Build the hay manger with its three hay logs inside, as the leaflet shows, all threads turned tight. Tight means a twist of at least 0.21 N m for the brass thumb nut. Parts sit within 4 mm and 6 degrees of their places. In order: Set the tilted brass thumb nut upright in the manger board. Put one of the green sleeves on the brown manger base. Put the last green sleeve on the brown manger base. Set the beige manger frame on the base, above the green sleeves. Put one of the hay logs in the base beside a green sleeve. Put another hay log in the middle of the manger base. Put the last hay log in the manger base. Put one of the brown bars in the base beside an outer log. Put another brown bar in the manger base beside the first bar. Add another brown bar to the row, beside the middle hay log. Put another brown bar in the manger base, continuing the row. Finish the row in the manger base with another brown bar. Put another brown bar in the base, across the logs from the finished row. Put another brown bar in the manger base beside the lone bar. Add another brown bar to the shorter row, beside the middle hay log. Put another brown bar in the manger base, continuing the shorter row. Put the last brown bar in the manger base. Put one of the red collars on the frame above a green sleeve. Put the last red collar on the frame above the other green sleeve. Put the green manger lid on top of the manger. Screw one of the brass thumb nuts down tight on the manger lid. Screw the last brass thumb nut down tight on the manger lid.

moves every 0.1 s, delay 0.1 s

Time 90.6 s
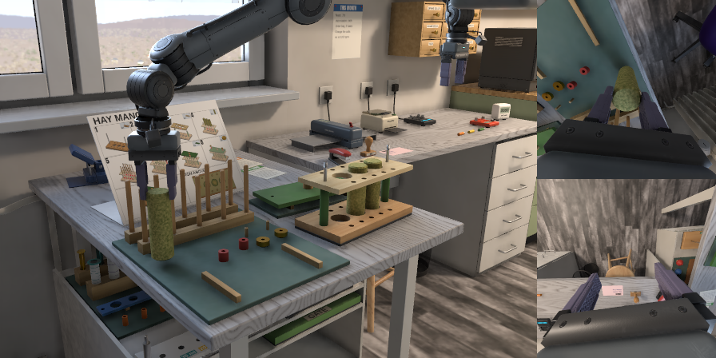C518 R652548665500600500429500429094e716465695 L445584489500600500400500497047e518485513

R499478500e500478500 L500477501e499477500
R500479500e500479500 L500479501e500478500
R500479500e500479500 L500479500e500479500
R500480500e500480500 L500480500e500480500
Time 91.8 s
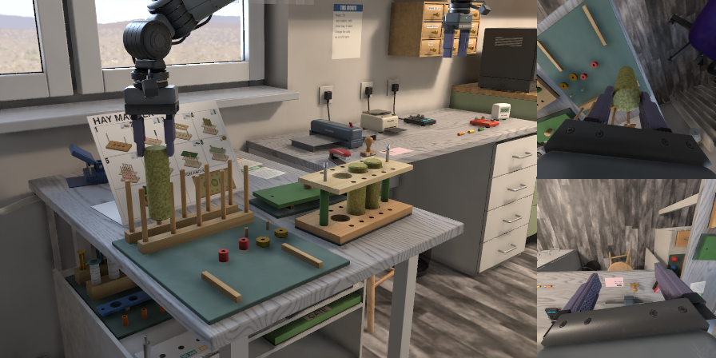C518 R652528665500600500429500429094e716444695 L445563489500600500400500497047e518464513

hold
L507499502e495482490
L517496508
L525492514500502500500
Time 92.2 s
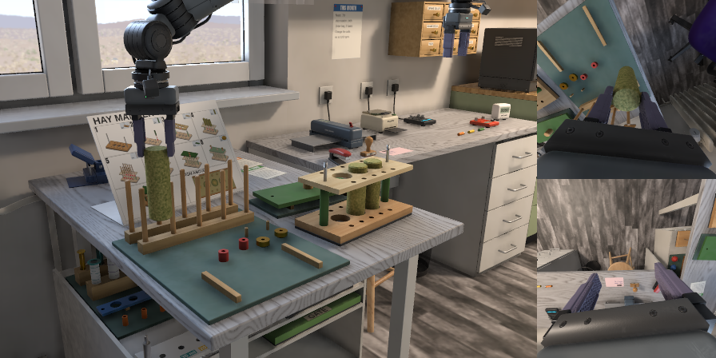C518 R653527666500600500429500429094e716444694 L446563489500600500400500497047e517461512

L531490519500503499500
L534489521501503499500e515474456
L537488523501503499500e520479460
L543486524500504500500e521480462
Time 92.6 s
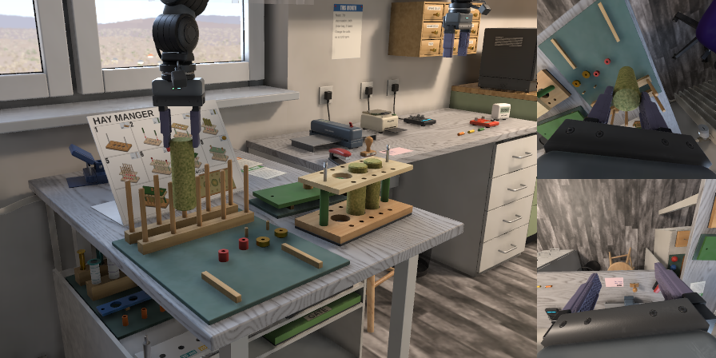C518 R652527666500600500429500429094e716444694 L459559496500600500400500500047e520445492

L546487526501504500500
R500500500 L547487527501503499500
L548487527501503499500
L548488527500504499500
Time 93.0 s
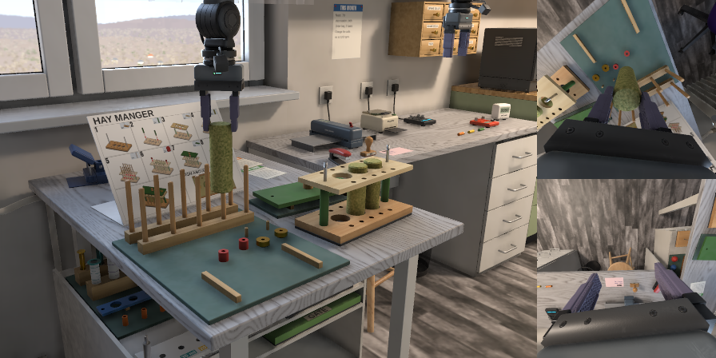C518 R652527665500600500429500429094e716444695 L476554505499600500400499505047e529436477

L548488526500504499500
L547488527501503499500
L546487526501503499500
L546487526500504499500
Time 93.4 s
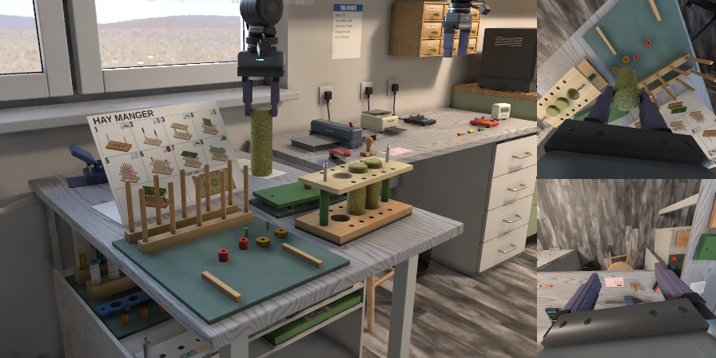C518 R652527665500600500429500429094e716444695 L500547518499600500401499511047e534431471

L547488526500504499500
L547489526500504500500
L546492526500503500500
L546497527500503499500
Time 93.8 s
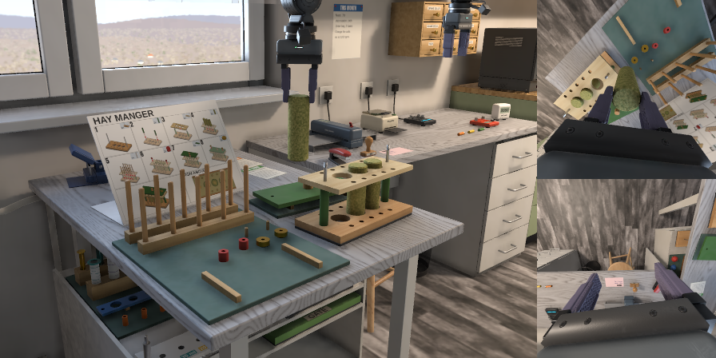C518 R652527665500600500429500429094e716444695 L521542529499600500401499517047e535430470

L544500525500503499500
L540502522500503499500
L531506517
L521510512500502500500
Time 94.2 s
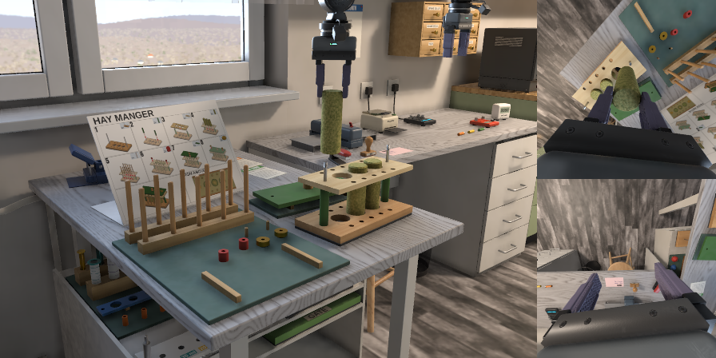C518 R652527665500600500429500429094e716444695 L540542540500600500402500521047e529436476

L511517506
L504523503e492508509
L501521500
L499514500
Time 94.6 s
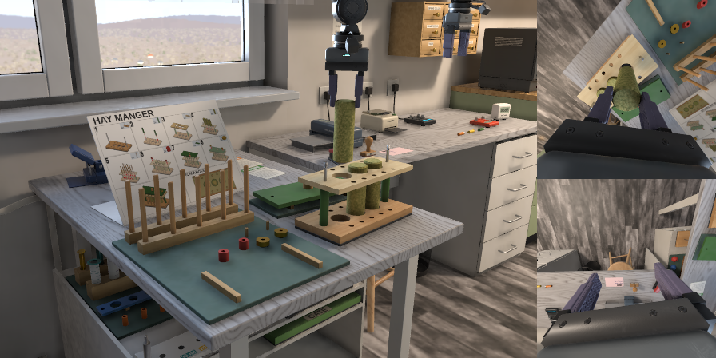C518 R652527665500600500429500429094e716444695 L546549543500600500403500523047e526442482

L501508499
hold
hold
hold
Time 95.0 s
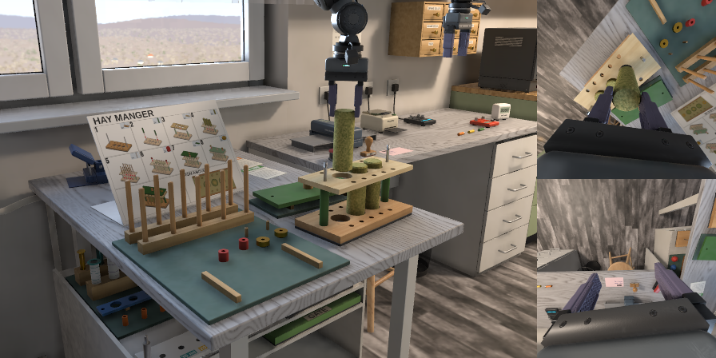C518 R652527665500600500429500429094e716444695 L546553543500600500403500523047e525443483

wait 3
L500506500
L500511500
L501510501
L500507500
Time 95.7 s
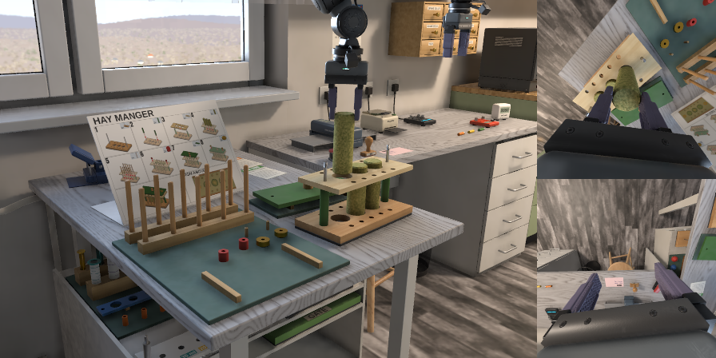C518 R652527665500600500429500429094e716444695 L546556543500600500403500523047e524444484

L500506500
L500508500
L500514500
L500522500
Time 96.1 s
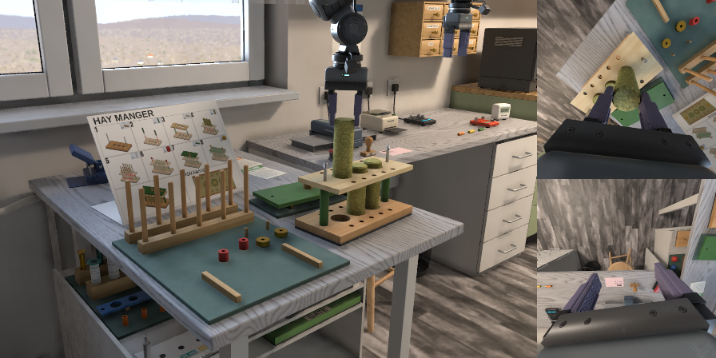C518 R652527665500600500429500429094e716444695 L546559543500600500403500523047e524446485

L500530500
L500534500
L500534500
L500532500
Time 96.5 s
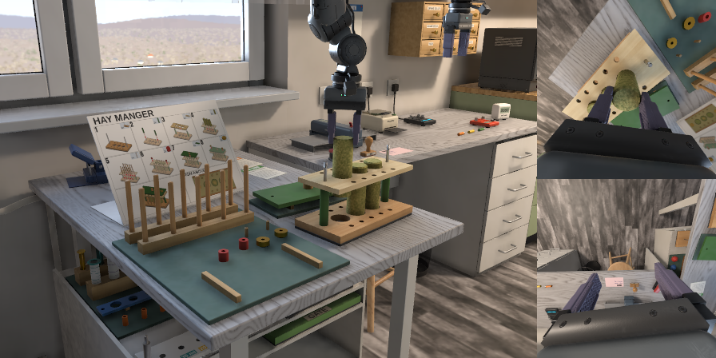C518 R652527665500600500429500429094e716444695 L546572543500600500403500523047e523452490

L500526500
L500518500e498509510
L500512500
L499509500
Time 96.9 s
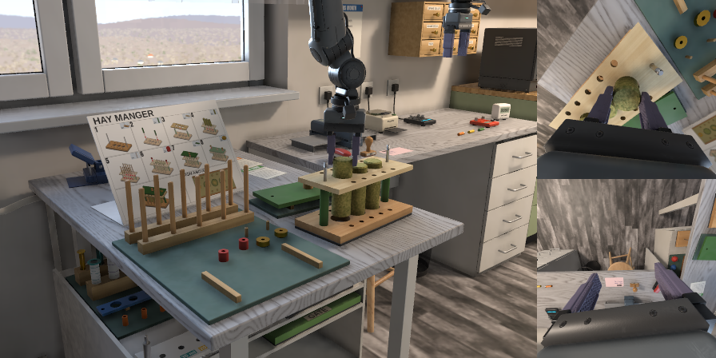C518 R652527665500600500429500429094e716444695 L546584543500600500403500523047e523459495

L500510499
L500510500
L500508500
L501506500
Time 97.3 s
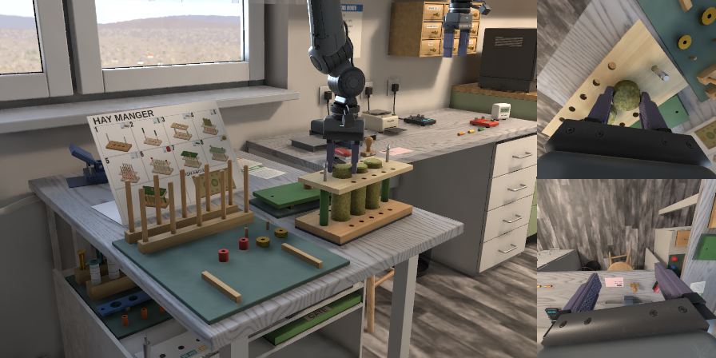C518 R652527665500600500429500429094e716444695 L546588543500600500403500523047e523462497

hold
L500501500
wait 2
L500501500500500500511
hold
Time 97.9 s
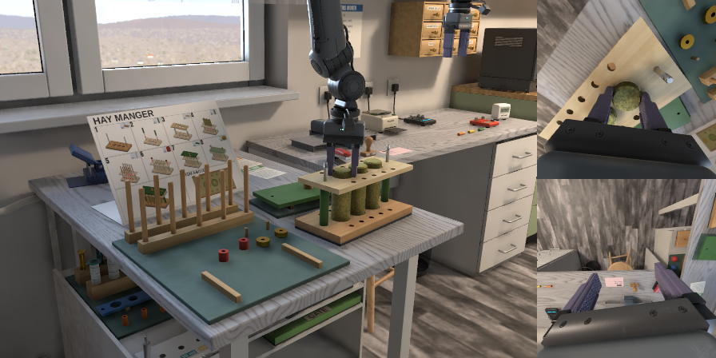C518 R652527665500600500429500429094e716444695 L546590543500600500403500523047e523463498

hold
hold
hold
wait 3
L499489500
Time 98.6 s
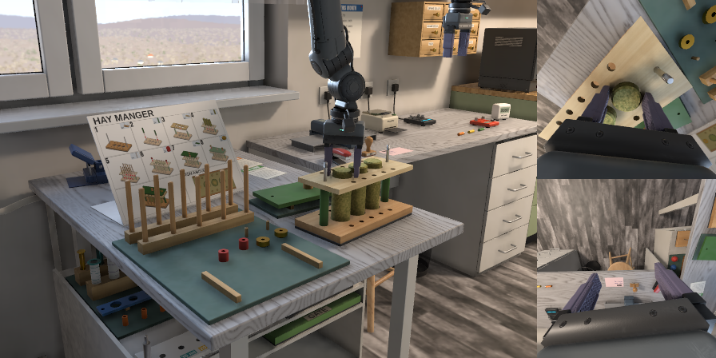C518 R652527665500600500429500429094e716444695 L546590543500600500403500523058e523463498

L498479500
L491477500
L484480501500499500472
L473486502500497500500
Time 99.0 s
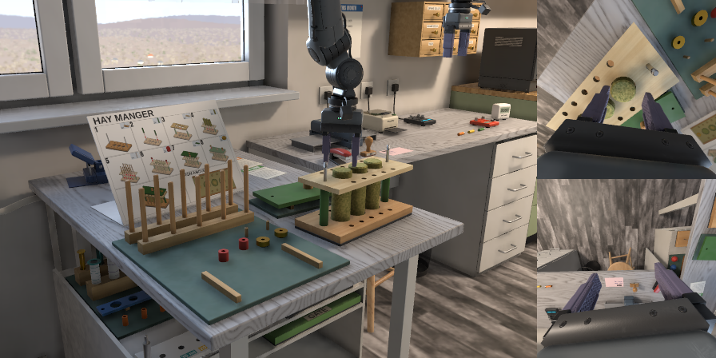C518 R652527665500600500429500429094e716444695 L544582543500600500403500523058e522458494

L463492503500494500500
L454495503500493500500
L450495503500493500500
L448495503500494500500
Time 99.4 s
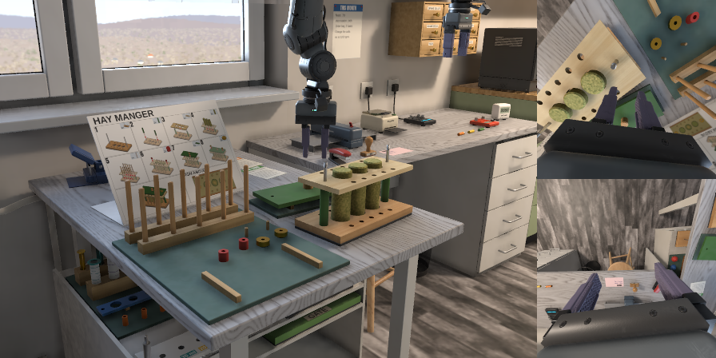C518 R652527665500600500429500429094e716444695 L526578545500600500401500514030e522454493

L448495505500494500500
L448496504500493500500e493498513
L449496504500493500500
L455496503500494500500
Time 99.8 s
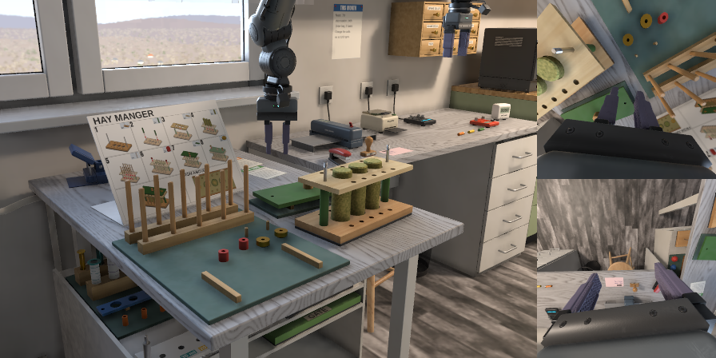C518 R652527666500600500429500429094e716444695 L506577546500600500400500505030e520453497

L463497502500495500500
L473502502500496500500
L480506502
L490510501
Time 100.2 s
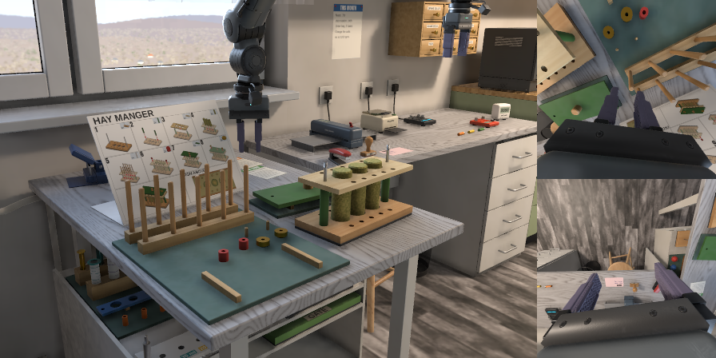C518 R652527665500600500429500429094e716444695 L490576548501600501400501497030e517454503

L496511500
L499508499
hold
L500500500
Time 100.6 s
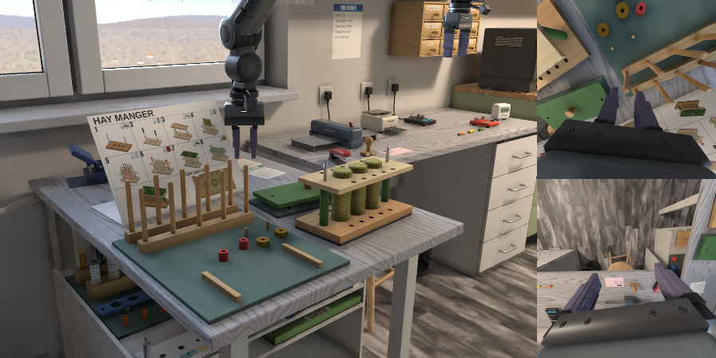C518 R652527665500600500429500429094e716444695 L487580548501600501400501497030e517457506

hold
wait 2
L500507500
L500514500
L501517501
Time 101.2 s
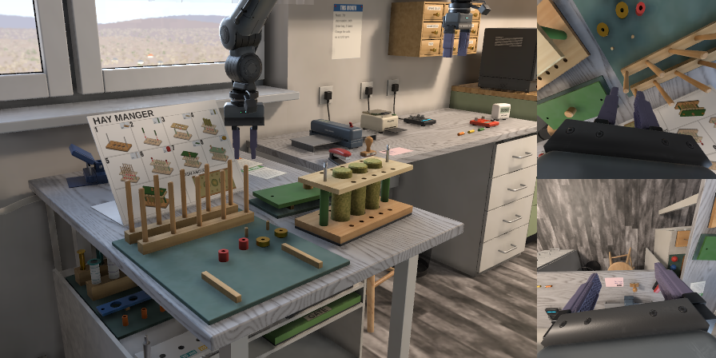C518 R652527665500600500429500429094e716444695 L486581548500600501400500497030e517458506

L501517500
L501514500
L500510500
L500505500
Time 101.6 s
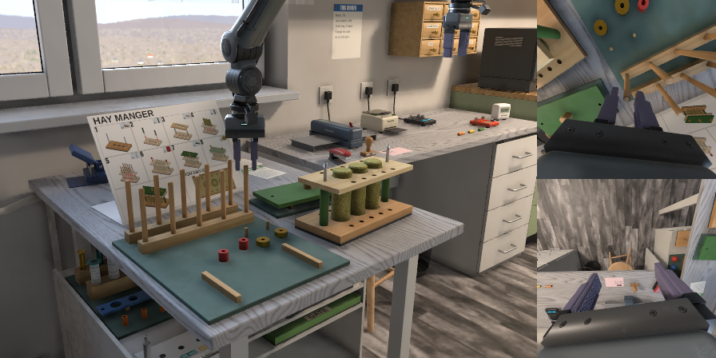C518 R652527665500600500429500429094e716444695 L487588548501600501400501497030e518462510

hold
L499500500
L499500500500500501470
hold
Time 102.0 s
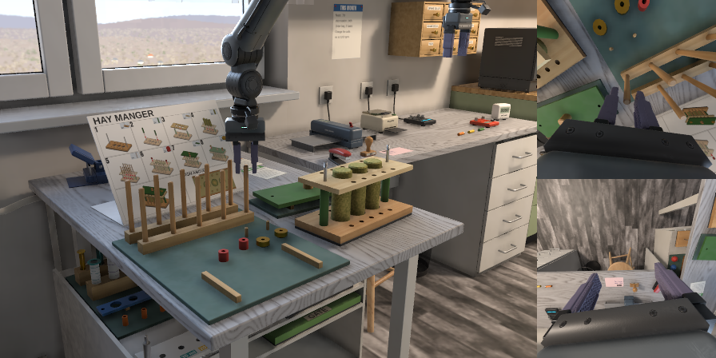C518 R652527665500600500429500429094e716444695 L487589548500600501400500497030e518463511

hold
hold
hold
hold
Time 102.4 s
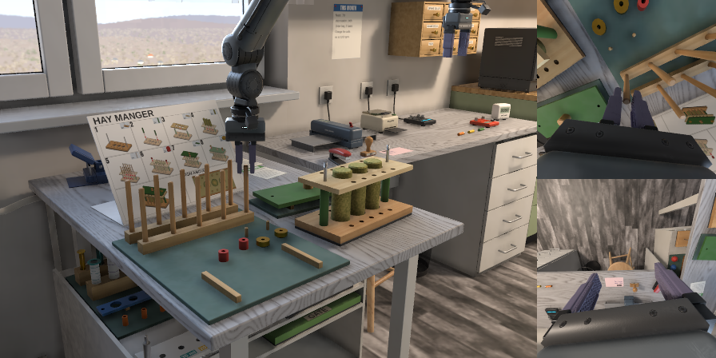C518 R652527665500600500429500429094e716444694 L487589548500600501400500497013e518463511

hold
hold
L500488500
L501475500
L503463501e496476483
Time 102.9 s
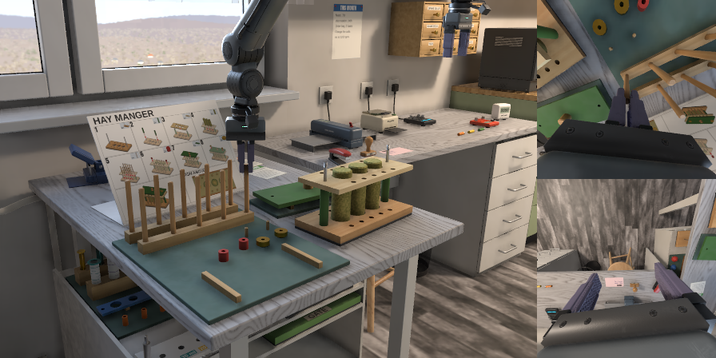C518 R652527666500600500429500429094e716444695 L487588548499600501400499497011e518462509

L509458503e497472481
L519461507e500478482
L530468510
L540476515
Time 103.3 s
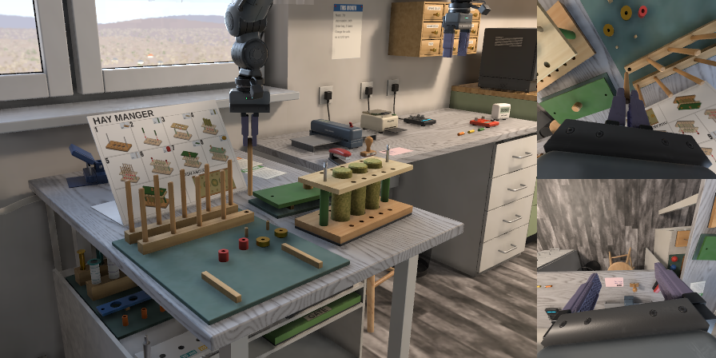C518 R652527665500600500429500429094e716444695 L491570550499600501400499497011e517451501

L546482518
L550485519
L550485518
L549484519
